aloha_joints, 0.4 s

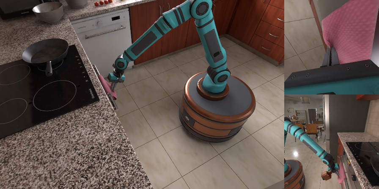R joints -26 23 106 21 25 54, 793 401 656, 33 33 -88, 62 62 47, 3. Camera 294 1121 1512, 23 -63 -74, -95 -31 -4
[-0.461, 0.408, 1.846, 0.362, 0.440, 0.950, 0.03]

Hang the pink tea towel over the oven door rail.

[-0.461, 0.408, 1.845, 0.360, 0.442, 0.953, 0.39]
